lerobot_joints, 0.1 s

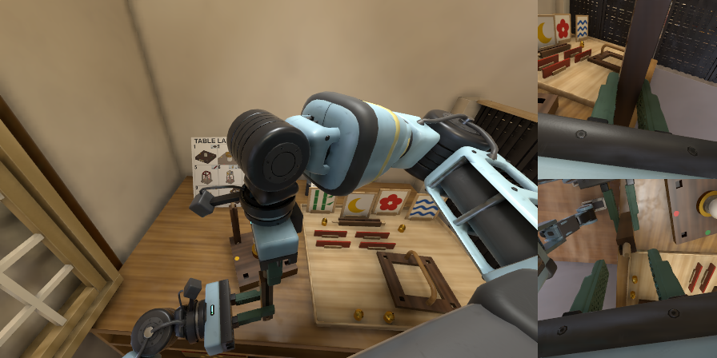R joints 108 29 -78 126 106 -99 13, 293 -86 1149, 0 -2 -100, 100 -7 0, 46. L joints 18 16 -38 112 -86 54 -67, 294 -81 1007, -7 -100 0, -100 7 0, 21. Torso joints 510. Base. Camera 107 -27 1453, 78 -25 -57, -30 -95 0
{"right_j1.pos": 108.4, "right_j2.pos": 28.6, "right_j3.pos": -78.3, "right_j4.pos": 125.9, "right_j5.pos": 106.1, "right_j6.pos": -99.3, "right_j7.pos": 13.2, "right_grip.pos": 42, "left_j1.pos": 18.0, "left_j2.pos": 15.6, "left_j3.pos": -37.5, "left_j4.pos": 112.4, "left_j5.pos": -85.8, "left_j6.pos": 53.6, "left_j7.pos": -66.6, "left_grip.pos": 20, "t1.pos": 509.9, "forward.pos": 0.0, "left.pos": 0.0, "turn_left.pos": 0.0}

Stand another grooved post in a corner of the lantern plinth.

{"right_j1.pos": 105.0, "right_j2.pos": 28.5, "right_j3.pos": -80.8, "right_j4.pos": 127.4, "right_j5.pos": 100.9, "right_j6.pos": -96.6, "right_j7.pos": 13.8, "right_grip.pos": 42, "left_j1.pos": 18.0, "left_j2.pos": 15.6, "left_j3.pos": -37.6, "left_j4.pos": 112.5, "left_j5.pos": -85.9, "left_j6.pos": 53.6, "left_j7.pos": -66.6, "left_grip.pos": 0, "t1.pos": 509.9, "forward.pos": -0.1, "left.pos": 0.2, "turn_left.pos": 0.0}
